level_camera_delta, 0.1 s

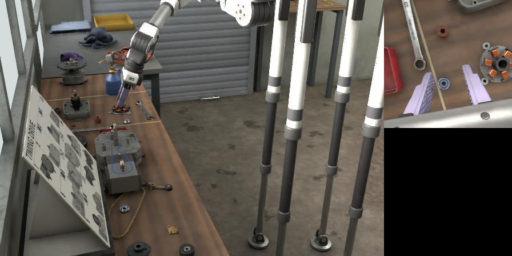R -255 608 1487, -39 92 -7, -18 0 98, 43. Base. Camera 690, 0 43 90, 100 0 0

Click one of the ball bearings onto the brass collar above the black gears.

R522520486500516499500 B500500500
